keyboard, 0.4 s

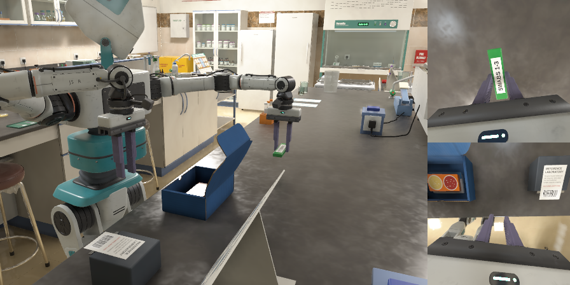R -242 372 951, 0 100 0, -53 0 -84, 30. L 277 457 1419, 0 100 0, -92 0 39, 35. Base. Camera 544, 0 29 96, 100 0 0

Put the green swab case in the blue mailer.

L> a52 r7 s13 x8
